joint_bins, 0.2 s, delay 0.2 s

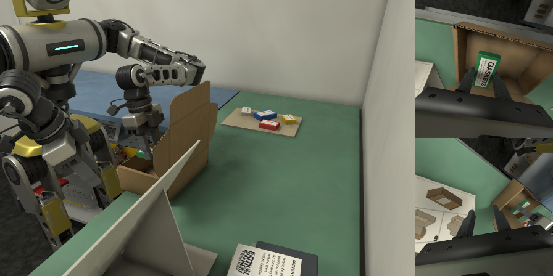R joints 66 63 -61 109 98 -78 -11, 435 -213 174, 10 44 -89, -81 55 18, 40. L joints 69 18 -80 112 58 -101 92, 391 17 104, 24 2 -97, -8 100 0, 39. Torso joints 457. Base. Camera 916 -540 511, -48 76 -44, 85 53 0

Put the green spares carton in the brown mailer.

128 128 128 128 128 128 128 93 117 128 120 118 114 142 124 72 128 128 128 128
